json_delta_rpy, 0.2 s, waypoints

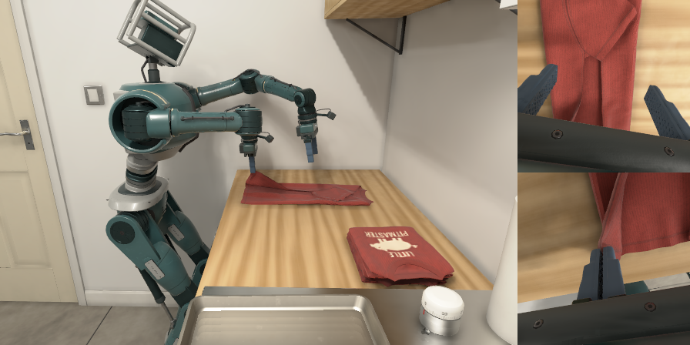R 351 153 904, 7 2 -100, -5 -100 -3, 2. L 579 22 1002, 17 -4 -99, -27 -96 -1, 100. Base. Camera 400 -1156 1329, -2 95 -32, 100 1 -1

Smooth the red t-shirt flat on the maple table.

{"right": {"position": {"x": -6.5, "y": -10.6, "z": -12.9}, "rotation": {"roll": 6.9, "pitch": -0.1, "yaw": 0.0}, "grip": 0.00}, "left": {"position": {"x": 0.4, "y": -0.8, "z": 0.4}, "rotation": {"roll": -0.1, "pitch": 0.0, "yaw": -0.1}}, "base": {"forward": 0.0, "left": -0.2, "turn_left": 0.0}}
